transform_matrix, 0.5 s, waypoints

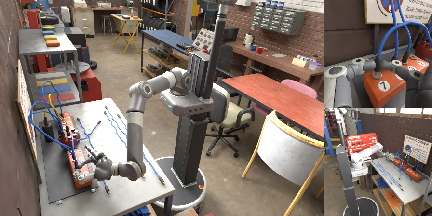R 766 345 103, 87 -47 -14, -47 -88 2, 8, tips 0 -17 157, 30 123 158, 0 14 159, -30 125 157. Base. Camera 764 1181 904, -39 -77 -50, -91 41 7
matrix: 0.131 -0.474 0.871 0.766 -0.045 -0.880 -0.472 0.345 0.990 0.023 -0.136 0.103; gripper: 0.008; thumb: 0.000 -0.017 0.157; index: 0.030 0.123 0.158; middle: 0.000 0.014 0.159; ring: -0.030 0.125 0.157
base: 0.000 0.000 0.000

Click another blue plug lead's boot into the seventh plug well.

matrix: 0.131 -0.473 0.871 0.765 -0.044 -0.881 -0.472 0.346 0.990 0.023 -0.136 0.097; gripper: 0.000; thumb: 0.000 -0.004 0.149; index: 0.030 0.123 0.159; middle: 0.000 -0.009 0.144; ring: -0.030 0.127 0.154
